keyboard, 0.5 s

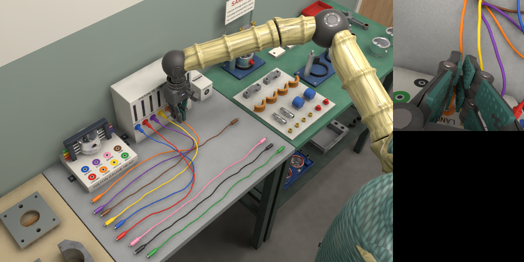R -63 1081 1028, 1 100 0, -74 0 -68, 5. Camera 1174, 0 75 66, 100 0 0

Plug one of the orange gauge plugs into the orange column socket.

> a6 w6 x5
